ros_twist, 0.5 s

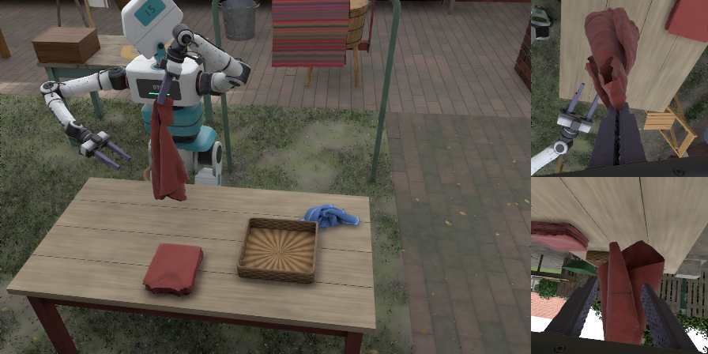R 454 -80 1009, 23 88 -41, -97 25 -1, 61. L 473 162 1334, 19 -40 -90, 91 43 0, 3. Base. Camera 1881 855 2106, -78 -17 -60, -19 98 -3

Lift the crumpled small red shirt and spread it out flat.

right_twist: {linear: {x: 0.020, y: 0.044, z: 0.009}, angular: {x: -0.02, y: 0.02, z: -0.10}}
right_gripper: {position: 0.061}
left_twist: {linear: {x: 0.016, y: 0.026, z: 0.007}, angular: {x: -0.02, y: -0.03, z: 0.60}}
left_gripper: {position: 0.005}
cmd_vel: {linear: {x: 0.000, y: 0.000}, angular: {z: 0.000}}
